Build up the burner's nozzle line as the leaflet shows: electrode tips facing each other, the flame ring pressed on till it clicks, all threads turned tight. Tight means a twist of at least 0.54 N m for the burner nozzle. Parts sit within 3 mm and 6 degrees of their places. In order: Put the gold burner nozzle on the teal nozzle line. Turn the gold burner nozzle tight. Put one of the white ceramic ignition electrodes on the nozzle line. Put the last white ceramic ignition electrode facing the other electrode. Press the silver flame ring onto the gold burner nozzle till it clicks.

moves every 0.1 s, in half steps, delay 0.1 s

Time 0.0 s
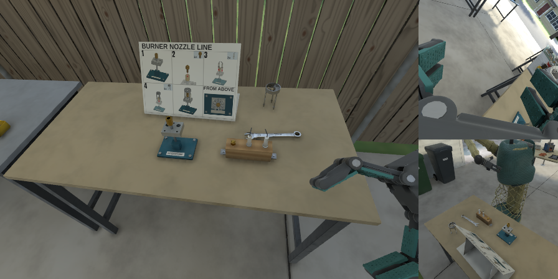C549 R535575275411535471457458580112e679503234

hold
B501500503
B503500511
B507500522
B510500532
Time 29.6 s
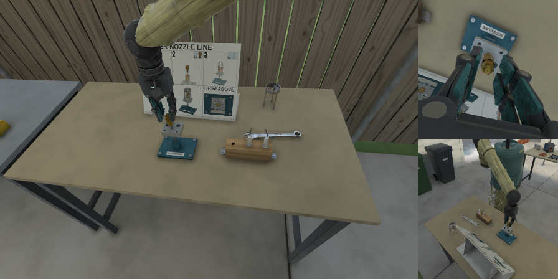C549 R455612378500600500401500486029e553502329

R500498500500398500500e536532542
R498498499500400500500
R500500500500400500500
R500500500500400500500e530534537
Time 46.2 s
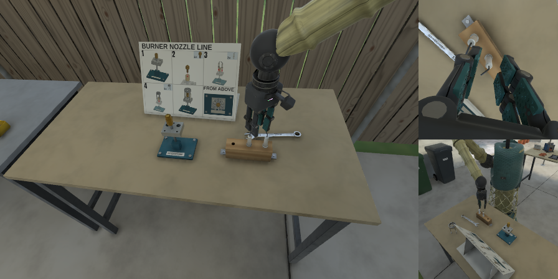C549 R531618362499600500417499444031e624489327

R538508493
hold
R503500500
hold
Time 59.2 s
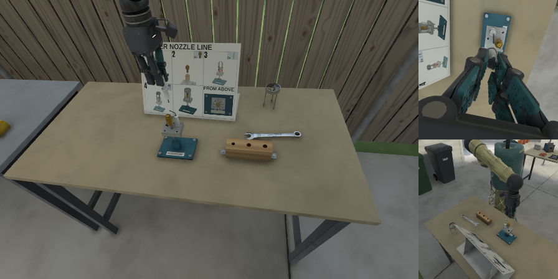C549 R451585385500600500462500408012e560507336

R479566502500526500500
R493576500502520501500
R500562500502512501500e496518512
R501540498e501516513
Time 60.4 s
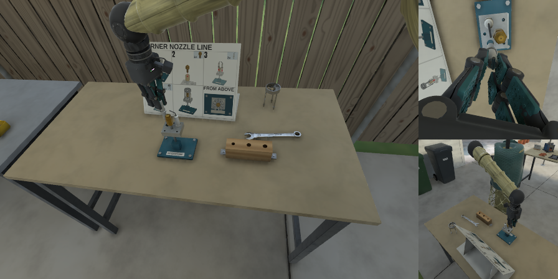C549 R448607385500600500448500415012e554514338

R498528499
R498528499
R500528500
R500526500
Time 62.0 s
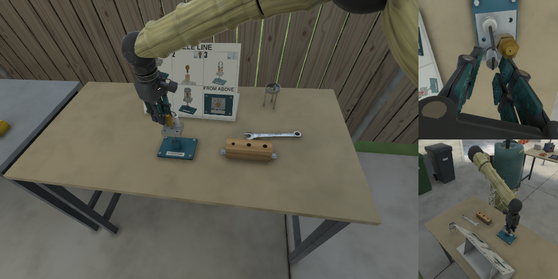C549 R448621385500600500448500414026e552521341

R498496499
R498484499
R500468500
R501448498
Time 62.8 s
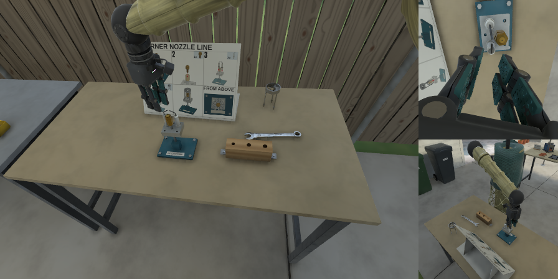C549 R449602385500600500450500413027e556512338

R555470516506476502540e558472505
R576494521510458503540e581478515
R593514529514442501523e599484521
R599522531518432499500e606490521
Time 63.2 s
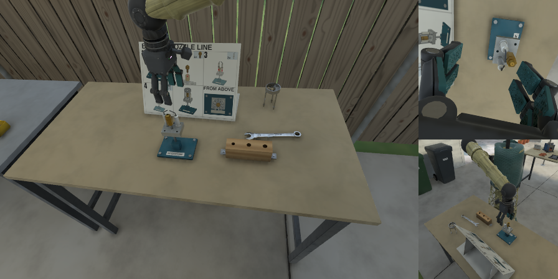C549 R465600390497600508479507402091e573507341

R600524529520428497500e610494519
R600524529521428495500e608498515
R602522530522430491500e606502511
R602522530523430489500e601506507
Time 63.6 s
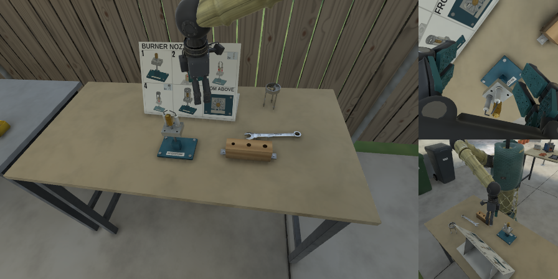C549 R488606397493597522534523409090e598507344

R599524531522430487500e600506502
R599524528523432485500e597510499
R600524529525434483500e598512495
R599522531527434480500e596512491
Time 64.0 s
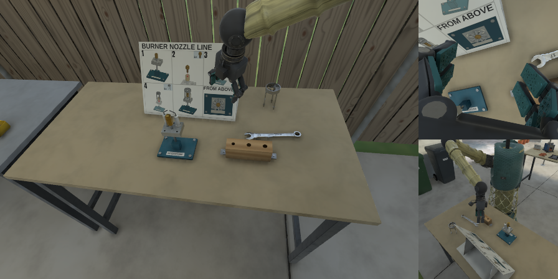C549 R511611404488593534578530445090e621509344

R599522531527434477500e591512487
R600524529526434475500e589512483
R600524529527436473500e589514481
R599522531527440473500e584516477
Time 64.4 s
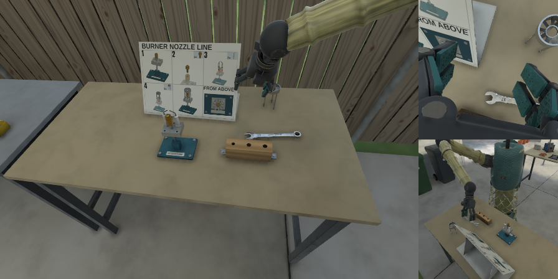C549 R536617412484586547599517504090e641512341

R598522529526446475500e581516475
R590520526520460480500e572518476
R581518522513476485500e561518481
R560514517508488493500
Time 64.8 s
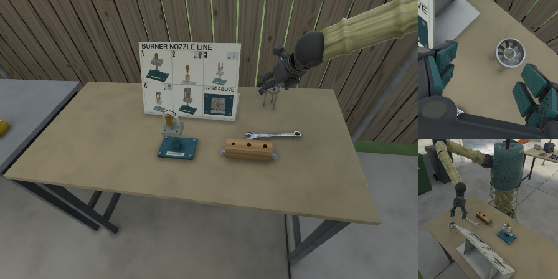C549 R554621417482582554595501530090e658516336

R536508512
R518504506
R504502501500502497500
hold
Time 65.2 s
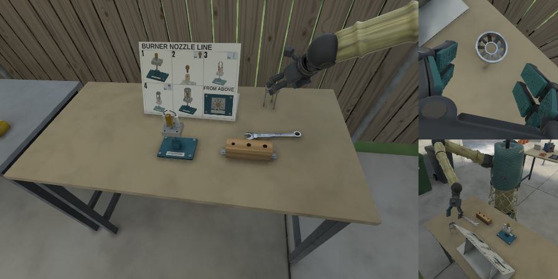C549 R559623418481582554595500532090e662517334

hold
R498508506
R495520514500500500484
R492534521e485522521
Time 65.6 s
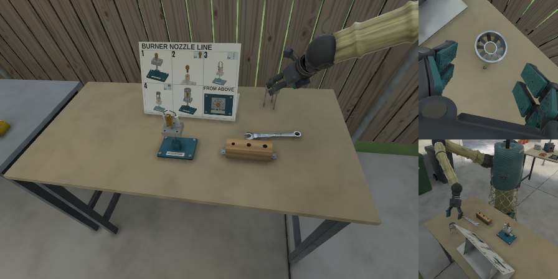C549 R559625420482582554595500532088e660518336

R490544527
R492546528
R491538526
R491528518
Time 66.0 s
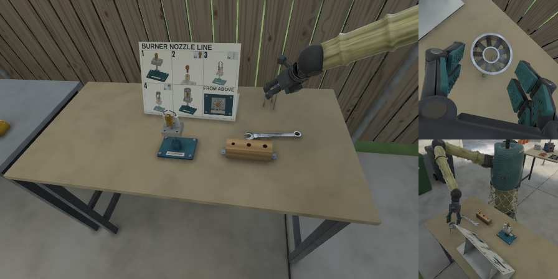C549 R557634426482582554595500532074e654523341

R493520512
R498510506
hold
R500500500
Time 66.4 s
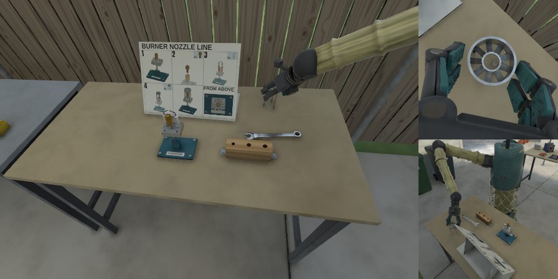C549 R556637428482582554595500532074e652524343

hold
R498500499500500500460
R500500497500500500460
R500498497500500500460
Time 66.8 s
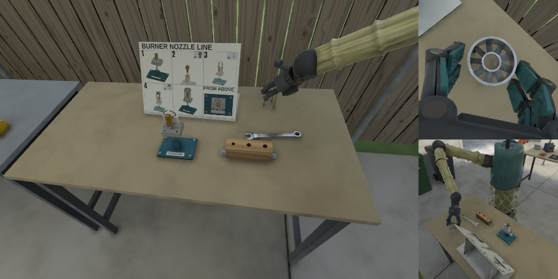C549 R556637428482582554595500532057e652524343

R500498500500500500460e507506500
R499498502500500500490
R500500500500500500490
R498498499502500501490
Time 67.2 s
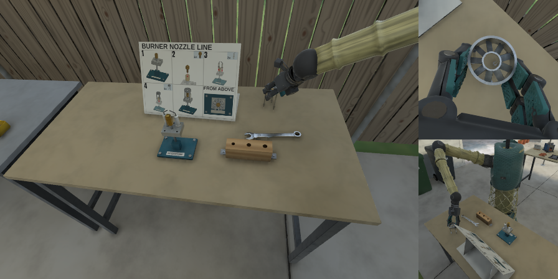C549 R556637428482582554595500532056e653525343

hold
R498498499500500500500
hold
hold
hold
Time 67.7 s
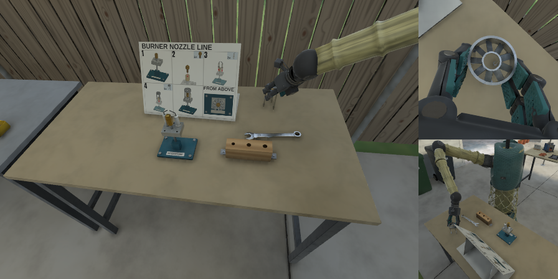C549 R556637428482582554595500532056e653525343

hold
hold
hold
R498496499
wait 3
R498484499
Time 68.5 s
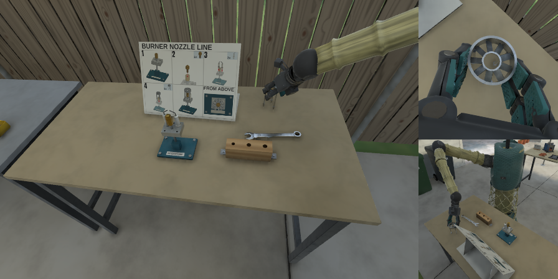C549 R556637428482582554595500532056e653525343

R497466498
R487452491
R471444482500498500500e491472488
R445448470500496500500e478472493
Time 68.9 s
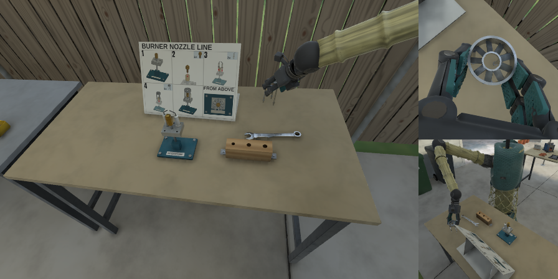C549 R551626425481582554595500533056e653520340

R424454459500494500500e461468499
R413458453498492499500e449466502
R409456451498490499500e449468502
R411456452500490500500e448470499
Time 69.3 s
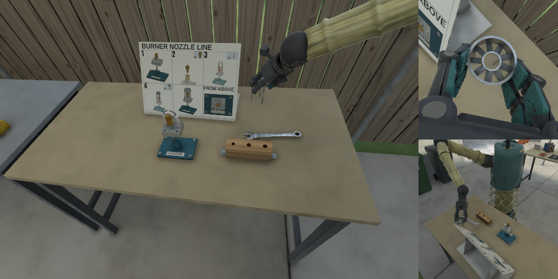C549 R535618416479582553593500538056e643512341

R411456452500490500500e447470498
R409456451500488500500e447470498
R409454451500488500500e448470497
R409456451500488500500e446474495
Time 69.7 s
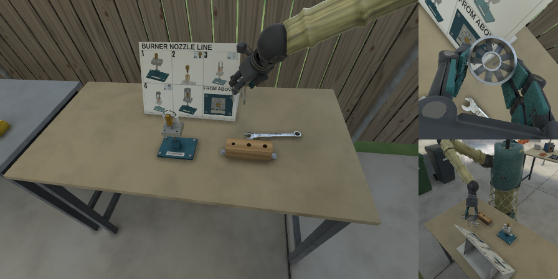C549 R512607404474582551589499546056e630505340

R411456452499490502500e445476494
R413456453499490502500e445476494
R411456452500488500500e445478494
R409456451502488501500e443480493
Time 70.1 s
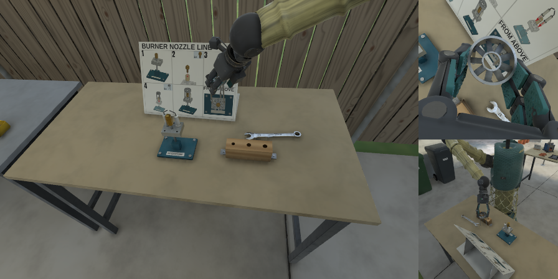C549 R492598394470583548585500553056e617500339

R411456452502490501500e442480492
R413456453500490500500e443482490
R411456452500490500500e441484489
R412464451500490503500e440488491
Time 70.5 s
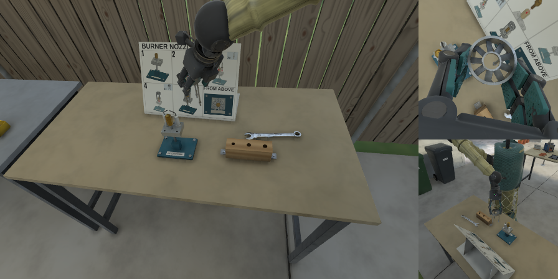C549 R475589384467583546581500559056e604496336

R417476454500492503500e439492492
R431506462502494501500e440500498
R448536472
R471564486
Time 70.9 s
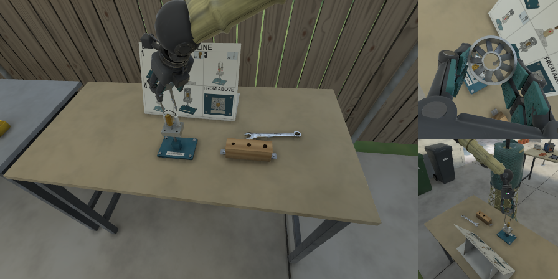C549 R459590376465582545578500562056e590496336

R488576493e468524514
R495562496
R500542500
R501518498
